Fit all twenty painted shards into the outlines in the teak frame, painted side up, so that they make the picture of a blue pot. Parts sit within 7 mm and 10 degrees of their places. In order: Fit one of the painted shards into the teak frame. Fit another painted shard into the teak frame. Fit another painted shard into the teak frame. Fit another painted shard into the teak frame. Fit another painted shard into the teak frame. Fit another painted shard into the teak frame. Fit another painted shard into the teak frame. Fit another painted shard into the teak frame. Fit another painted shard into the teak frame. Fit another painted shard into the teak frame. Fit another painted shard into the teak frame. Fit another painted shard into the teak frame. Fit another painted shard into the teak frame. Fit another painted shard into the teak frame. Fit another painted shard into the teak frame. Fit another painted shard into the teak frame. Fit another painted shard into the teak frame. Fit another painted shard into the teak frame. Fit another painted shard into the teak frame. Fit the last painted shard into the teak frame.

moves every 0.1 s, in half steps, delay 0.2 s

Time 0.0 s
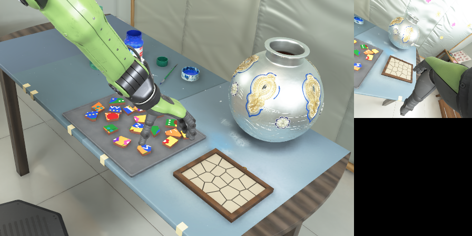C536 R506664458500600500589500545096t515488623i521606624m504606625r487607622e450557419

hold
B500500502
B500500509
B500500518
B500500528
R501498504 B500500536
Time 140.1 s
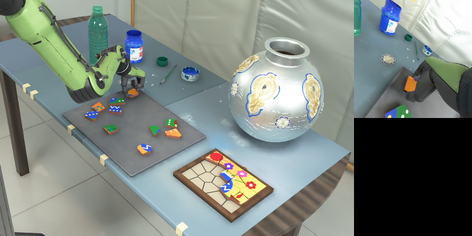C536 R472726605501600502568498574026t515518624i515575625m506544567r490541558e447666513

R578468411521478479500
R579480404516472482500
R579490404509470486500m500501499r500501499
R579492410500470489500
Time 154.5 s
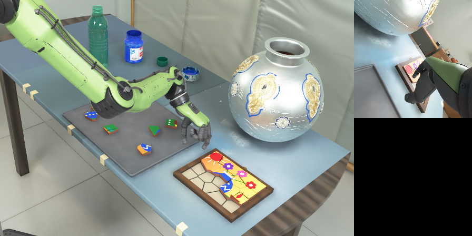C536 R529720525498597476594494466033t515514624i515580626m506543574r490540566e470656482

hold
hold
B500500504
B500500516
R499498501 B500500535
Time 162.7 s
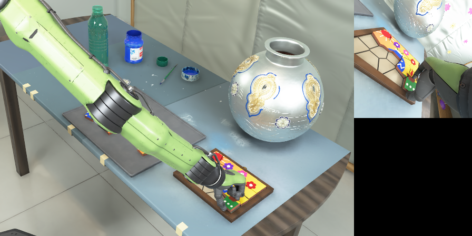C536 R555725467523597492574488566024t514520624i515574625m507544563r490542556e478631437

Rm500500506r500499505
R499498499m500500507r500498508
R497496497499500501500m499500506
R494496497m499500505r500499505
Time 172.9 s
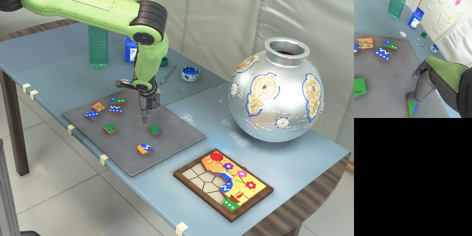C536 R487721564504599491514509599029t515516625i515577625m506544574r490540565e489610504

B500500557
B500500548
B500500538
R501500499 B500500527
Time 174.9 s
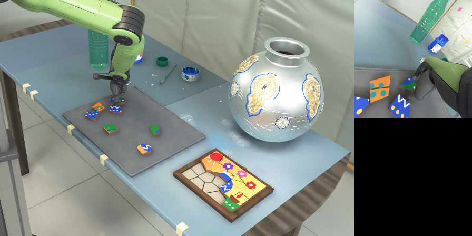C536 R459729592502600500488500599019t515523624i515571625m507544574r490540565e475624524

Ri502488497m500500497r500500497
Rm500500497
Rm500500497r500500497
R499500501
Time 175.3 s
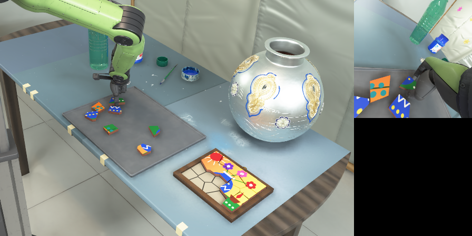C536 R459729592502600500488500599017t515525624i515570625m506544570r490540561e475624524

Ri501488498m500500497r500501497
hold
Rm500500497
Rm500501498r500501499
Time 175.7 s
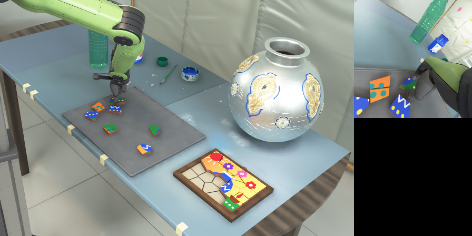C536 R459729592502600500488500599017t515525624i515570625m506544566r490541558e475624524

R500498500
R500494500
R500486500496500501500m500501499r499501499
R500476500492500500500
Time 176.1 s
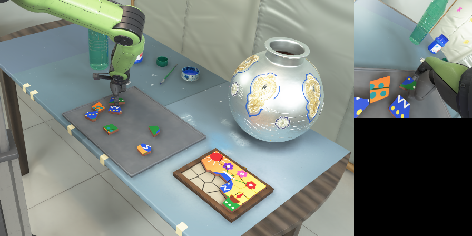C536 R459729592502600500488500599017t515525624i515570625m506545563r490542556e475624524

R510464507487496493500
R528452520480486486500
R551456537484488484500
R576470548497502489500
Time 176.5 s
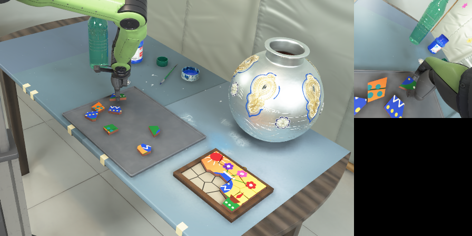C536 R461723593505600493486507599018t515525624i515570625m506545562r489543556e476615531

R585482543510516496500
R574492531517526503500
R545500517517522506500
R518502507508512503500
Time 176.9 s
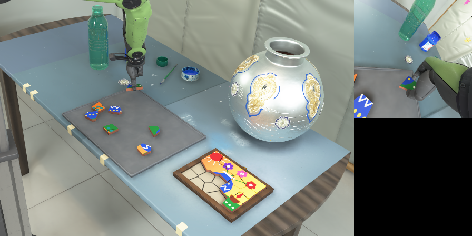C536 R477717602510599492490509599017t515525624i515570625m506545562r489543556e474605543

hold
hold
hold
R500500500 B500500498
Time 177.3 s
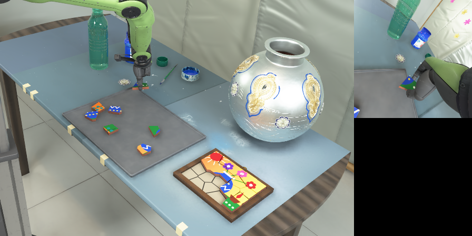C536 R480717604508600497498503600017t515525624i515570625m506545562r489543556e475609538

B500500490
B500500479
R501500499 B500500467
B500500456
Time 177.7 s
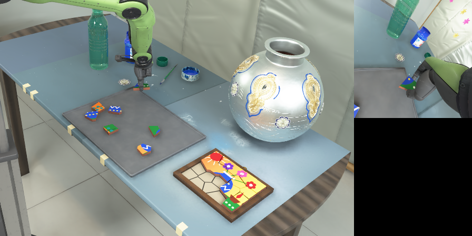C536 R483717602508600497500503600017t515525624i515570625m506545562r489543556e476610537

R503500497 B500500447
Rt500512498i502488497 B500500439
B500500432
B500500426
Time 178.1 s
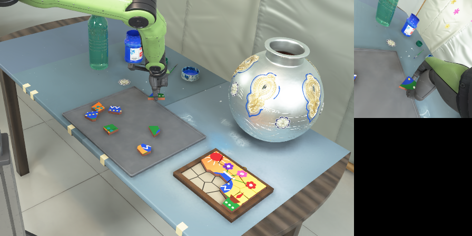C536 R499717585507600496513503599017t515525624i515570625m506545562r489543556e483610524

R500500497 B500500423
B500500420
B500500420
B500500421
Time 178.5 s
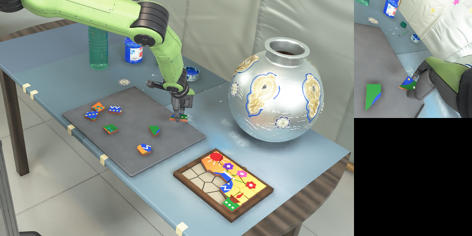C536 R521717553506600494535503594018t515525624i516569625m506545562r489543556e490610498

B500500424
B500500427
B500500433
B500500441
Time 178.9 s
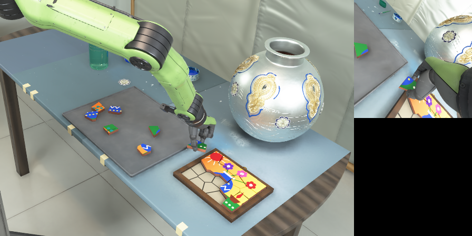C536 R535717516505600493555503583018t515525624i516569625m506545562r489543556e493610468

R500498503 B500500449
B500500459
B500500469
B500500480
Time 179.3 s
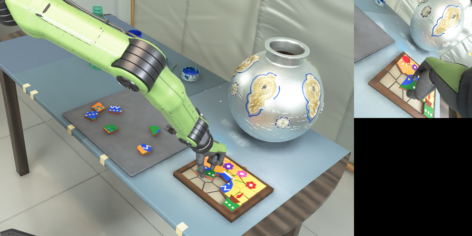C536 R540717484503600492570503572018t515525624i516569625m506545562r489543556e489610442

R499500504
R499498504
hold
hold
